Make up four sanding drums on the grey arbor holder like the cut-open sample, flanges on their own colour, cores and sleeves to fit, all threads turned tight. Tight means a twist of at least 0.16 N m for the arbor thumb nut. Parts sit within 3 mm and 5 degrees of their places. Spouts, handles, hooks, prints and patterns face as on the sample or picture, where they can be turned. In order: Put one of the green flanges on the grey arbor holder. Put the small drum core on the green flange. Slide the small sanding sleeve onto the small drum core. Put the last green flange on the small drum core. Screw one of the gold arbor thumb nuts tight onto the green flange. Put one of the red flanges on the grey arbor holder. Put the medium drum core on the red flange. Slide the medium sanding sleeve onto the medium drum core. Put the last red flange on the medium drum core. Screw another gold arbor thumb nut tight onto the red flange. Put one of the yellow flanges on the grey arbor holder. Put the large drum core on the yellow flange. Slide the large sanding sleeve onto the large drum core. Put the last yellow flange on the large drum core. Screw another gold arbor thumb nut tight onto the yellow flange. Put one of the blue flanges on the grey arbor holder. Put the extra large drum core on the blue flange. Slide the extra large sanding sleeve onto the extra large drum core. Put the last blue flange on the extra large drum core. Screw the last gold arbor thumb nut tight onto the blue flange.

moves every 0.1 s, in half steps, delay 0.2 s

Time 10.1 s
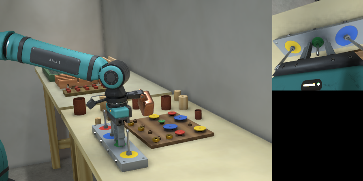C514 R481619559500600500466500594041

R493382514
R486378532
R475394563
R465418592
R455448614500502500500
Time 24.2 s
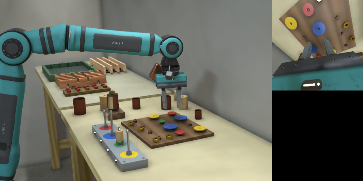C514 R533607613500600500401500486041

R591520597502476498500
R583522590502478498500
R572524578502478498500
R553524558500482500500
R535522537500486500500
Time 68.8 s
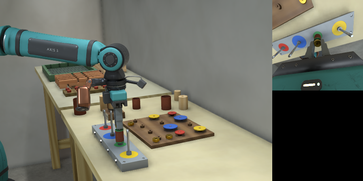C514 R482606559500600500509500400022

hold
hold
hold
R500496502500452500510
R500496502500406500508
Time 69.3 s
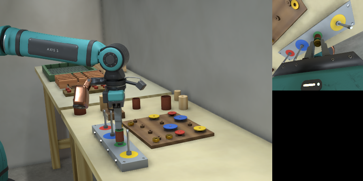C514 R482606559500600500500500400022

R500496502500368500500
R500496502498356500500
R500498502500352500500
R500498502500352498500
R498498500500352498500
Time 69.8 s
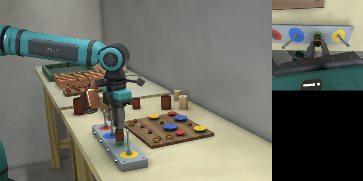C514 R482606560500600500572500431030

R496496501500354498500
R496496501500356500500
R498498500500356500500
R498498500500354500500
R498498500500354498500
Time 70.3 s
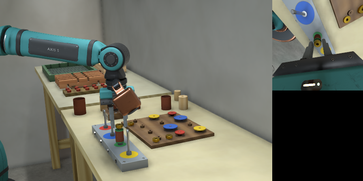C514 R482606560500600500596500529030

R498498500500354498500
R498498500500356498500
R498498500500356500500
R498498500500354500500
R498498500500354500500
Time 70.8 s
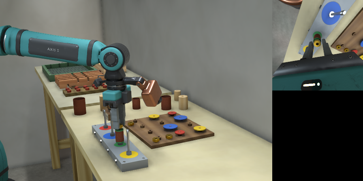C514 R482606560500600500523500597030

R498498500500354500500
R498498500500356500500
R498498500500356500500
R498498500500354500500
R498498500500354502500
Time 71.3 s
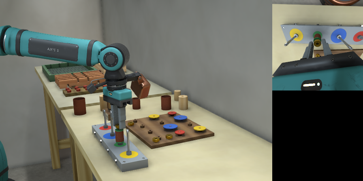C514 R482606560500600499428501569030

R498498500500354502500
R498498500500356502500
R498498500500356500500
R498496500500354500500
R498496500500354500500
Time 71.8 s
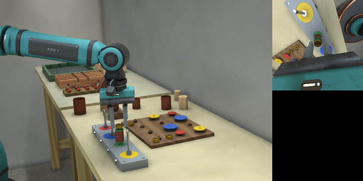C514 R482606560500600500404500472030

R498498500500370500470
R498498500500448500500
R498498500498538500500
R498498500498606500500
R498498500500636500500
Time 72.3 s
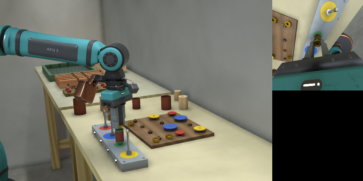C514 R482606560500600500439500421022

R498498500500646500500
R498498502500646500500
R498498502500646500500
R498498502500646500500
R498498502500646500500
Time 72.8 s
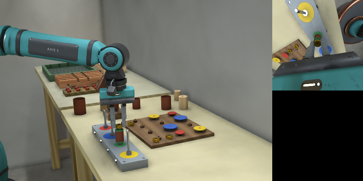C514 R482606560500600500400500509022

R498498502500644500500
R498498502500644500500
R498498502500646498500
R498498502500646498500
R498498502500646498500
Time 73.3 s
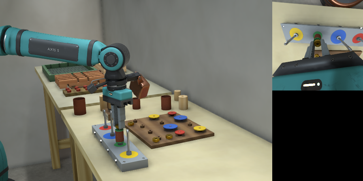C514 R482606559500600500458500591022

R498498502500644498500
R498498502500644498500
R498498502500646498500
R498498502500646498500
R498498502500646498500
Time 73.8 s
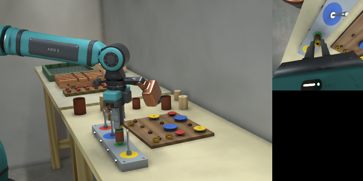C514 R482606559500600500557500582022

R498498502500646498500
R498498502500646498500
R498498502500644498500
R498498502500644498500
R498498502500644498500
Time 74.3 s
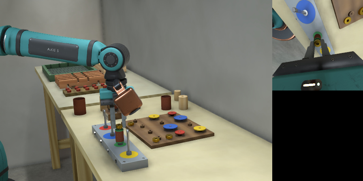C514 R482606559500600500600500491022

R498498502500646500500
R498498502500646500500
R498498502500646500500
R498498502500638500500
R498498502500600500500
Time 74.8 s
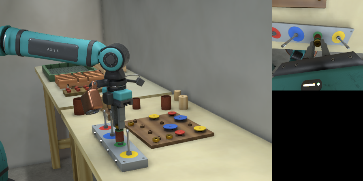C514 R482606559500600500543500410022

hold
hold
hold
hold
hold
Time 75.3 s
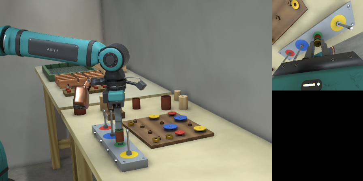C514 R482606559500600500500500400022

R498498502498454500510
R498498502498406500508
R498498500498370500500
R498498500500358500500
R498498500500356500500
R498498500500354500500
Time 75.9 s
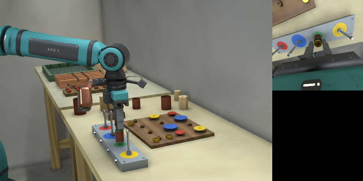C514 R482606560500600500548500412030

R498498500500354500500
R498498500500354498500
R498498500500354498500
R498498500500354498500
R498498500500356500500
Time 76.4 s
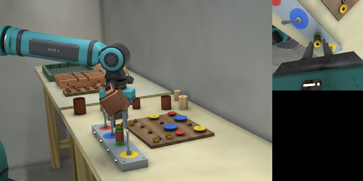C514 R482606560500600500600500498030

R498498500500356500500
R498498500500356500500
R496496501500354500500
R496496501500354500500
R498498500500354500500
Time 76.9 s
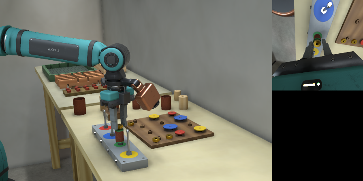C514 R482606560500600500552500585030

R498498500500354500500
R498498500502354500500
R498498500502356500500
R498498500500356500500
R498498500500356500500
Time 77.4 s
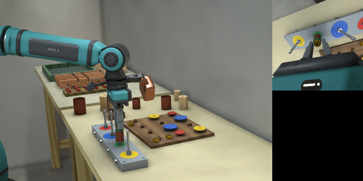C514 R482606560500600500452500588030

R498498500500354500500
R498498500500354500500
R498498500500354500500
R498498500500354500500
R498498500498356502500
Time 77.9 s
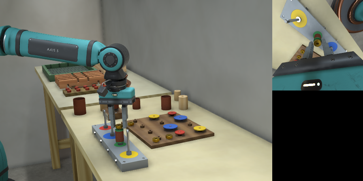C514 R482606560501600500400501503030

R498498500498356500500
R498498500498370500470
R498496500500446500500
R500496500500536500500
R500498500500606500500
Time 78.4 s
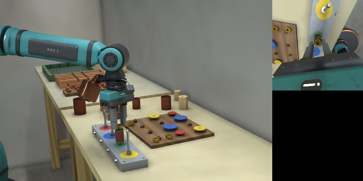C514 R482606560500600500443500418022

R500498500500638500500
R500498500500646500500
R500498500500648500500
R498498500500648500500
R498498500500648500500
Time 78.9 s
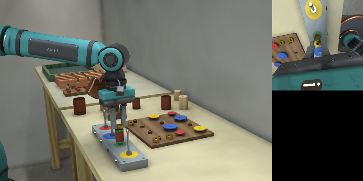C514 R482606560500600500403500477022

R498498500502648500500
R498498500500646500500
R498498500500646498500
R498498500500646498500
R498498500500646498500
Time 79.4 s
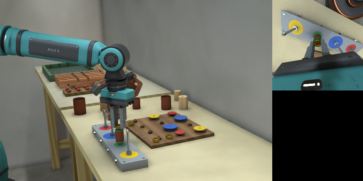C514 R482606560500600500432500573022

R498498500500644498500
R498498500500644498500
R497498503500644498500
R497498503500646498500
R497498503500646498500
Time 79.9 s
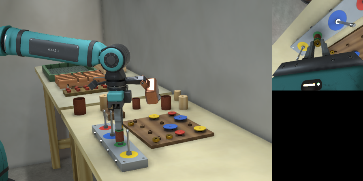C514 R482606559500600500529500596022

R498498502500646498500
R498498502500646498500
R498498502500646498500
R498498502500646500500
R498498502500644500500
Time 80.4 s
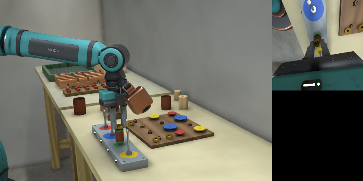C514 R482607559500600500597500522022

R498496502500644500500
R498496502500644500500
R498498502500646500500
R498498502500646500500
R500498502500638500500
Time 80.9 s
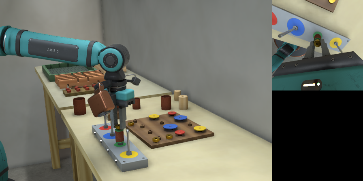C514 R482607559500600500569500427022

R500496502500598500500
R500496502500554500500
hold
hold
hold
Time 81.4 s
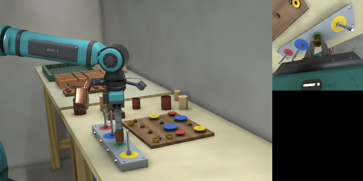C514 R482607559500600500501500400022

hold
R500496502500452500510
R500496502498406500508
R498498502498370500500
R496498501500358500500
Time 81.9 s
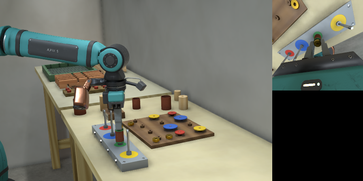C514 R482606560500600500512500401032

R496498501500356500500
R498498500500354500500
R498498500500354498500
R498498500500354498500
R498498500500354498500
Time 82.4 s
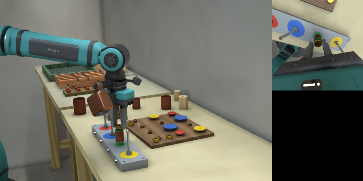C514 R482607560500600500590500457030

R498498500500354500500
R498498500500354500500
R498498500500356500500
R498498500500356498500
R498498500500356498500
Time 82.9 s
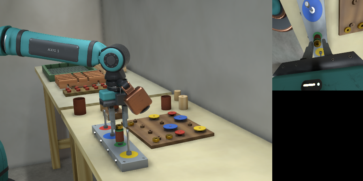C514 R482607560500600500582500557030

R498498500500354500500
R498496500500354500500
R498496500500354500500
R498498500500356500500
R498498500500356500500
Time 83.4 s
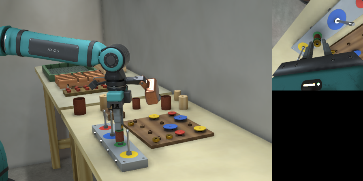C514 R482607560500600500492500600030

R498498500500354500500
R498498500500354500500
R498498498500354502500
R498498500500356502500
R498498500500356502500
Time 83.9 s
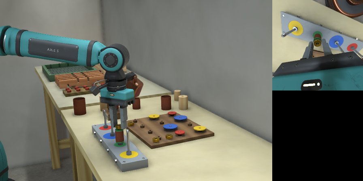C514 R482607560501600500410501543030

R498498500500354500500
R498498500500354500500
R498498500500354500500
R498498500500370500470
R498498500500448500500
